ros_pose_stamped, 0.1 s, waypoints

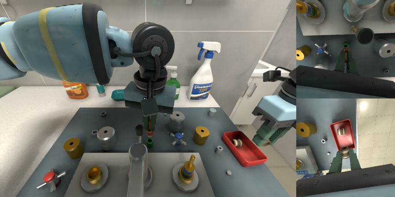R 409 -287 104, 0 0 -100, 13 -99 0, 20. L 454 -5 104, 0 0 -100, 25 97 -1, 7. Base. Camera 221 0 360, 82 0 -58, 0 -100 0
right_pose: {position: {x: 0.4091, y: -0.2871, z: 0.1042}, orientation: {x: -0.998, y: -0.067, z: -0.001, w: 0.001}}
right_gripper: {position: 0.0197}
left_pose: {position: {x: 0.4538, y: -0.0048, z: 0.1040}, orientation: {x: -0.128, y: -0.992, z: 0.002, w: 0.001}}
left_gripper: {position: 0.0068}
base: {forward: 0.0000, left: 0.0000, turn_left: 0.000}

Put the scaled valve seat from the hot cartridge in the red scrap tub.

right_pose: {position: {x: 0.4091, y: -0.2870, z: 0.0706}, orientation: {x: -0.998, y: -0.067, z: -0.001, w: 0.001}}
right_gripper: {position: 0.0097}
left_pose: {position: {x: 0.4534, y: -0.0050, z: 0.0899}, orientation: {x: -0.129, y: -0.992, z: 0.002, w: -0.003}}
left_gripper: {position: 0.0000}
base: {forward: -0.0005, left: 0.0001, turn_left: 0.001}
